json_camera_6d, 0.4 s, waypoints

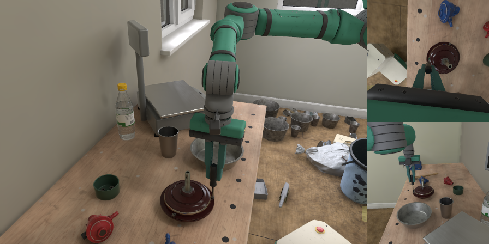R 83 139 771, 0 87 50, -94 -17 29, 17. Camera 637, 1 -87 -50
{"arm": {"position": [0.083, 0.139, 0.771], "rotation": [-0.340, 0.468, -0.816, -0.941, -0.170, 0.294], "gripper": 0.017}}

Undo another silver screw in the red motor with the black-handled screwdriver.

{"arm": {"position": [0.082, 0.140, 0.773], "rotation": [-0.512, 0.426, -0.746, -0.859, -0.256, 0.444], "gripper": 0.008}}
